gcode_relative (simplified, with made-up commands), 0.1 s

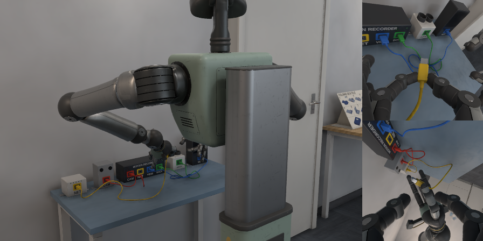R 509 -209 969, 22 83 -51, -89 -3 -45, 36, tips 0 -28 145, 23 102 129, 0 26 146, -23 98 133. L 522 -109 936, 54 -64 -54, -52 -76 39, 7, tips 0 13 144, 23 -77 145, 0 -12 146, -23 -84 143. Base. Camera -818 795 1423, 79 -58 -20, -59 -80 -1

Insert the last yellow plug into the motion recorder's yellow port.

T1 G91 G1 X0.2 Y-3.1 Z-1.4 A1.4 B8.0 C-6.8 S36.2
T2 G91 G1 X6.8 Y5.1 Z-2.1 A2.3 B-0.5 C3.9 S0.0
